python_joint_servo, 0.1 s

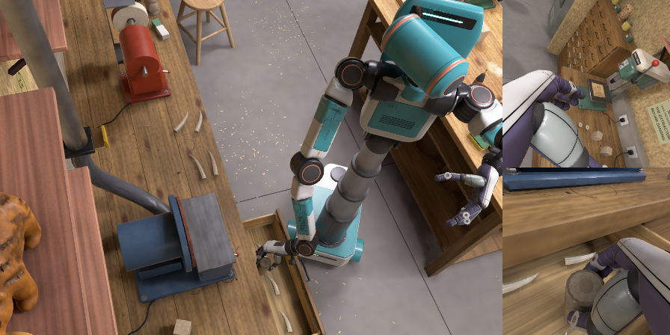R joints 43 14 -113 37 -144 66 9, 469 -303 74, 47 -17 -87, -35 -94 0, 38, tips 13 19 122, 26 70 123, 6 74 123, -12 66 119, -28 68 108. L joints 83 44 -35 123 70 -90 136, 473 75 881, 34 -88 -33, -80 -45 39, 93, tips 15 10 122, 21 -103 119, 4 -105 123, -13 -106 119, -28 -101 98. Torso joints 650. Camera 1107 -338 1897, -50 -6 -87, -25 97 8
right.servo_j([0.755, 0.237, -1.973, 0.639, -2.516, 1.156, 0.162])
right.gripper.move(0.038)
right.move_thumb(0.013, 0.019, 0.122)
right.move_index(0.026, 0.070, 0.123)
right.move_middle(0.006, 0.074, 0.123)
right.move_ring(-0.012, 0.066, 0.119)
right.move_little(-0.028, 0.068, 0.108)
left.servo_j([1.446, 0.760, -0.616, 2.155, 1.224, -1.578, 2.377])
left.gripper.move(0.093)
left.move_thumb(0.015, 0.010, 0.122)
left.move_index(0.021, -0.103, 0.119)
left.move_middle(0.004, -0.105, 0.123)
left.move_ring(-0.013, -0.106, 0.119)
left.move_little(-0.028, -0.101, 0.098)
torso.move(0.650)

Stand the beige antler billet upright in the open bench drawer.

right.servo_j([0.737, 0.212, -1.966, 0.576, -2.512, 1.127, 0.142])
right.gripper.move(0.023)
right.move_thumb(0.021, 0.065, 0.099)
right.move_index(0.020, 0.041, 0.114)
right.move_middle(0.004, 0.060, 0.118)
right.move_ring(-0.012, 0.061, 0.118)
left.servo_j([1.446, 0.759, -0.617, 2.154, 1.222, -1.577, 2.376])
